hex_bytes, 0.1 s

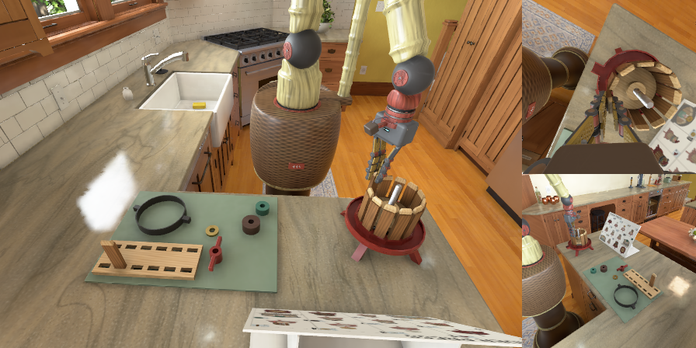R 335 461 590, 0 100 0, 45 0 -89, 10. Base. Camera 653, 1 62 79, 100 -1 0

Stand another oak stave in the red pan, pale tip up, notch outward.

80B80E817800800800FFD800800800
